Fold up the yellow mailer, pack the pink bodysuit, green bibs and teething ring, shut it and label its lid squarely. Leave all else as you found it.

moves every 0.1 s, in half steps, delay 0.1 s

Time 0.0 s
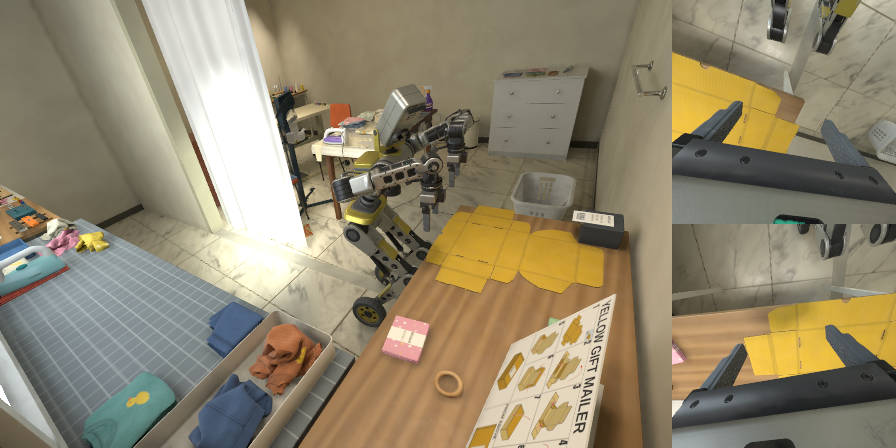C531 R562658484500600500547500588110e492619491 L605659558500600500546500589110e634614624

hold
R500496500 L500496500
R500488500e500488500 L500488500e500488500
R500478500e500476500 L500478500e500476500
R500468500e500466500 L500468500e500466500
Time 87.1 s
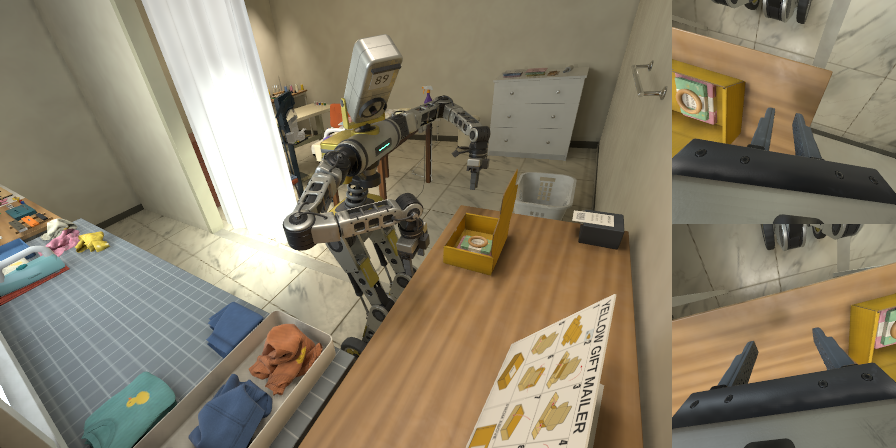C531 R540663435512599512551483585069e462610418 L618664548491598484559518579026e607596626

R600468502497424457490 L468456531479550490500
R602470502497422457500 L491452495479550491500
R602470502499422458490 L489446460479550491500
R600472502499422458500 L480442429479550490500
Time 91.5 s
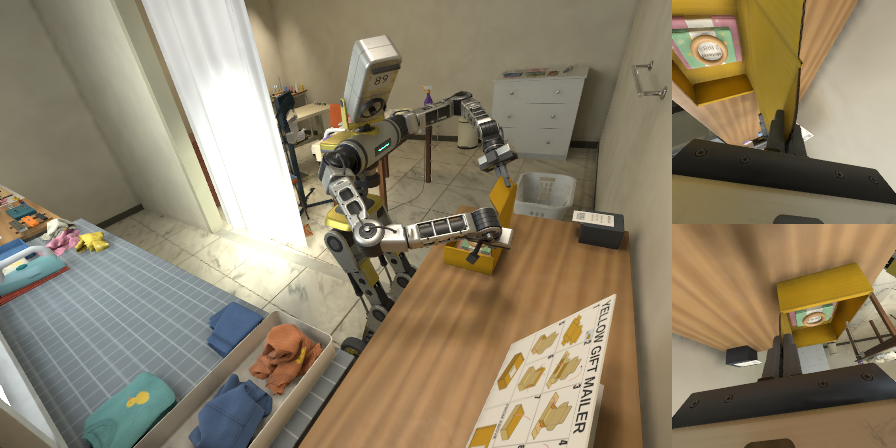C531 R598660442538577552419501559002e506626423 L623635484507565425565440454002e621589596

L500510502474502463500
L500510502474502463500
L500510502472500463500
L500510502472500461500
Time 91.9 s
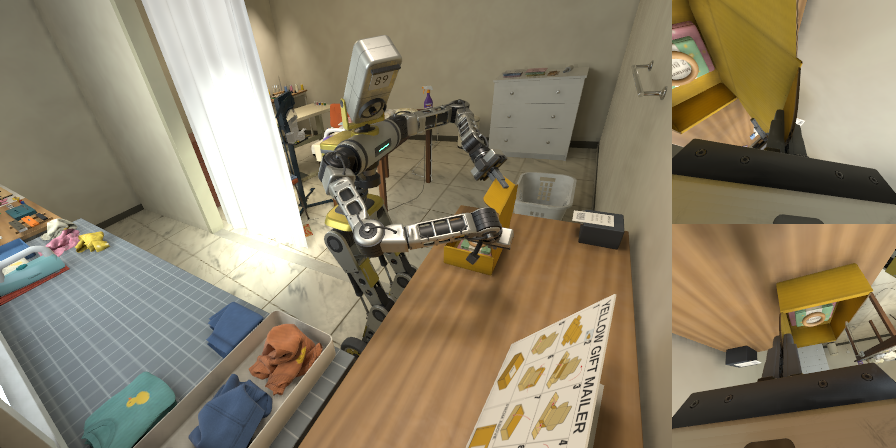C531 R598660442538577552419501558002e506626423 L622636484522544413544416468002e620598602

L500510500471500458500
L502508500471498458500e480576514
L502508500470498460500e477572509
L504508498470498460500
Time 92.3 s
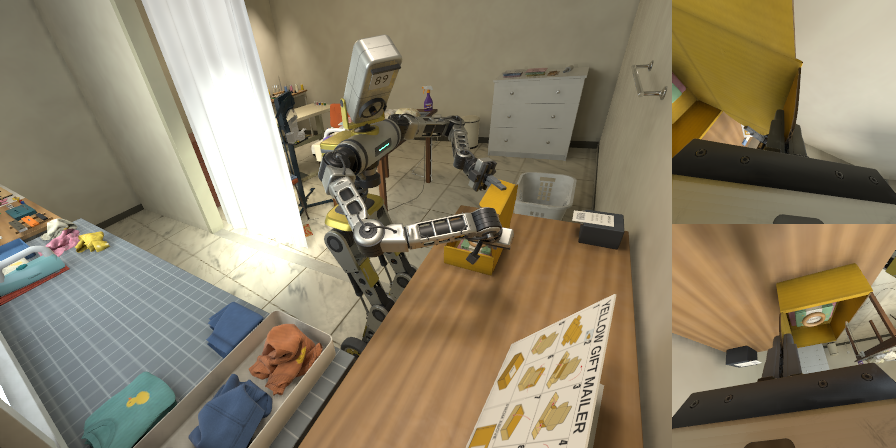C531 R598660442538577552419501559002e506625423 L622638485531516406517402488002e617615606

L504508500471498458500
L504506500471498458500
L504506498471496458500e482550486
L504506498471496458500e499526472
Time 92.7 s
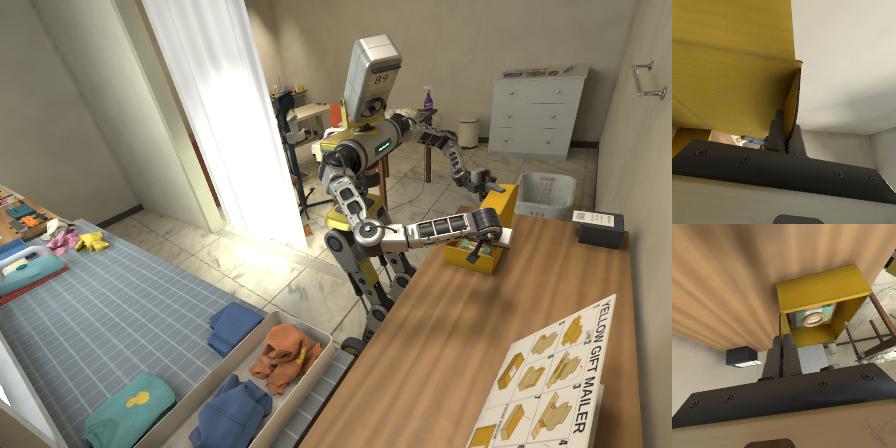C531 R598660442538577552419500559002e506625423 L622640485531487406487401509002e610631607

L504504498474496465500e508510469
L502502500481496476500
L502496500496496498500
L504492500516496522500
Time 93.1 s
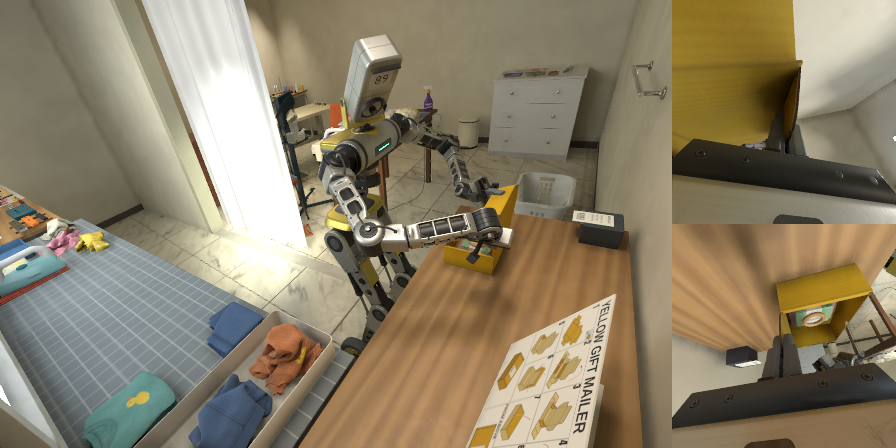C531 R598660442538577552419500559002e506625423 L622641485526467409467409524002e611634602

L504488500526496537500
L502488502527496541500
L502488502527498541500
L504490500528498539500
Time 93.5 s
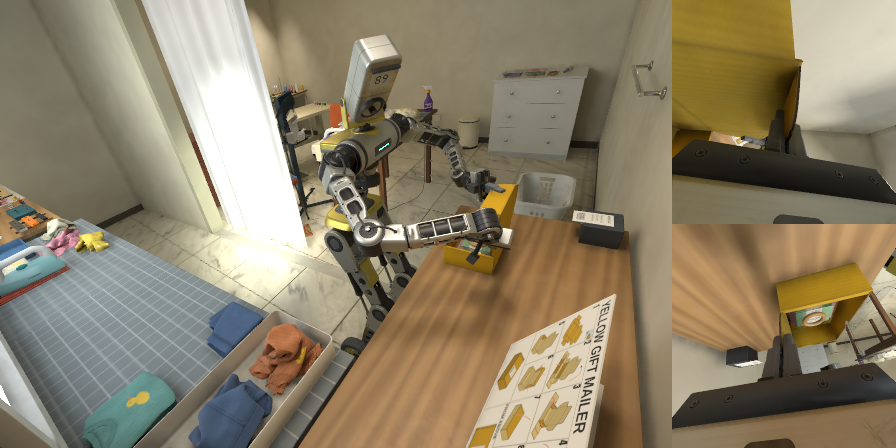C531 R598660442538576552419500559002e506625423 L622639485532494406493400504002e611629606

R498500500 L504490498528498539500
L504490500528498539512
L501490508528496539500
L500486514528496539522e516414500
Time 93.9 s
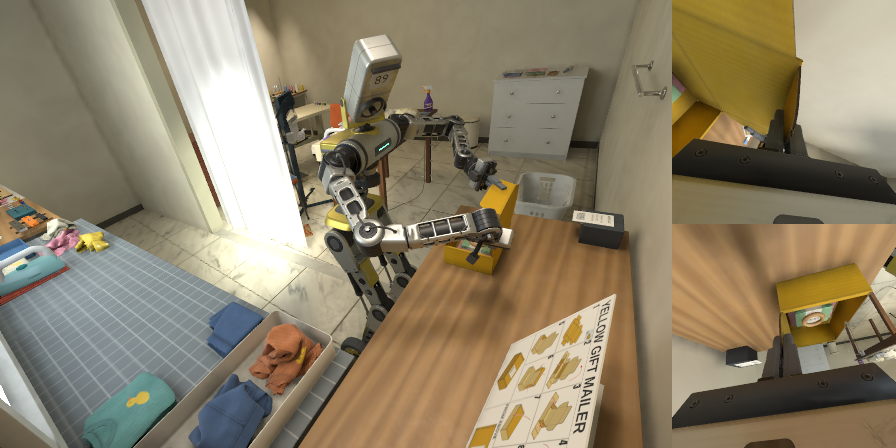C531 R598660442538576552419500559002e506625423 L622637485530523407522404483014e617615606

L489474541522500533500
L481458576516500522500
L488466585512500518500
L506482571514500520500
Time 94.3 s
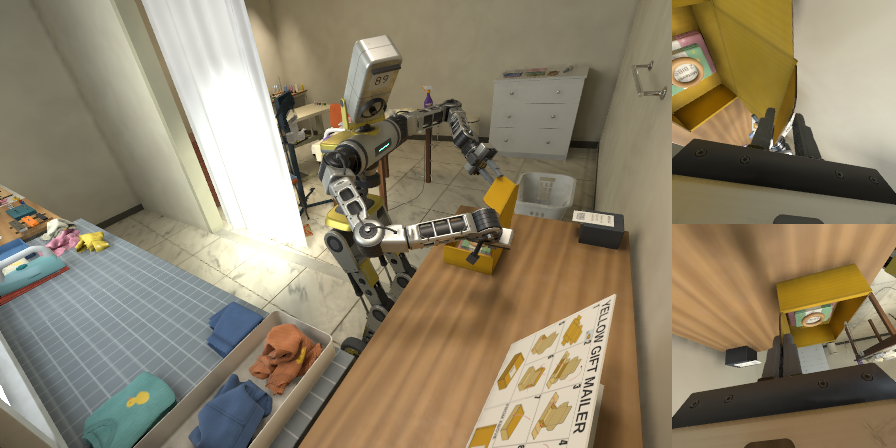C531 R598660442538576552419500559002e506626423 L620631496524542413542414470026e616599613

L519492559515502524500
L526500551515502526500
L533510544517502530500
L538518539520502533500
